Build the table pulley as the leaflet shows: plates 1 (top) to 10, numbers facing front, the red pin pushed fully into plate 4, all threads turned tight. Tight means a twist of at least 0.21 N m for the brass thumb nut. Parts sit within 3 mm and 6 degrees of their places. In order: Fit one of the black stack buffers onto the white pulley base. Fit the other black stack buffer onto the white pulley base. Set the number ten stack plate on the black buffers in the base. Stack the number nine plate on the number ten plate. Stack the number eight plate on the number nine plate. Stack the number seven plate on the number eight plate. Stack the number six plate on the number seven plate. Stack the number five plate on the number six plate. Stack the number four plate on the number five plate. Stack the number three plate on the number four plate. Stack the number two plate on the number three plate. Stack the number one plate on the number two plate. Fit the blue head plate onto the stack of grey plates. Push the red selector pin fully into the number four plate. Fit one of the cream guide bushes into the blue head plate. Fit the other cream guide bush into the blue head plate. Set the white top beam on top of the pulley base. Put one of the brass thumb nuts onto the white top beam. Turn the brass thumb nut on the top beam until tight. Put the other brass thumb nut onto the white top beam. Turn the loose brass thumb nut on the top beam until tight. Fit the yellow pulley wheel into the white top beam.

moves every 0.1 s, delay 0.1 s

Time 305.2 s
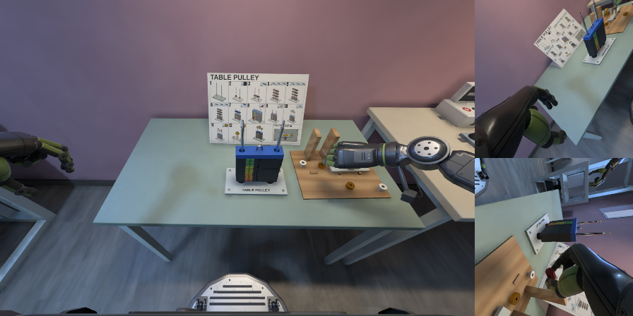C548 R578611345491576564400495493005t515533624i515562625m506545563r490541557l478541552e634558251 L402576305500600500457500410053t515487625i524420625m506419625r490460566l479460559e369561221 E500549

Rr500502499
hold
hold
B501496500
B502485500
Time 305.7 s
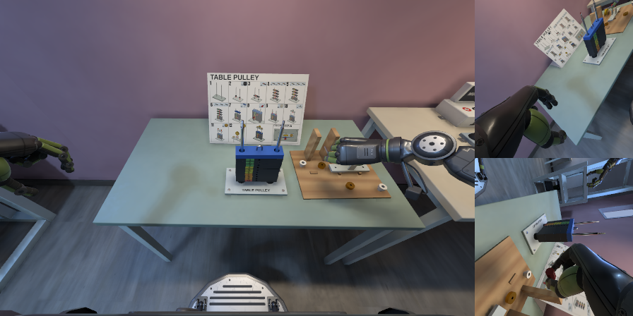C548 R577608346491576564400495493005t515533624i515562625m506545563r490543556l478542551e634558251 L402576305500600500457500410053t515487625i524420625m506419625r490460566l479460559e369561221 E500549

B505470499
B507457499
B509449499
B509447499
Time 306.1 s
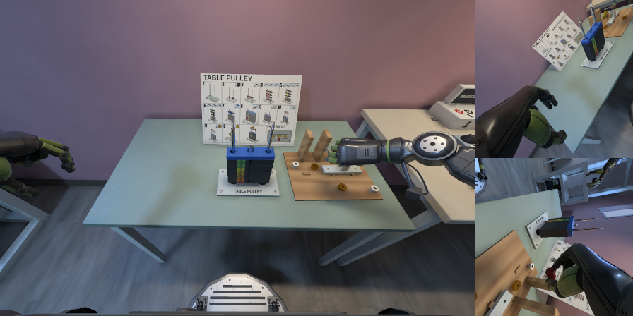C548 R579608346491576564400495493005t515533624i515562625m506545563r490543556l478542551e638558252 L403576305500600500457500410053t515487625i524420625m506419625r490460566l479460559e373561222 E500549

B509451499
B507461499
B504475500
B501490500
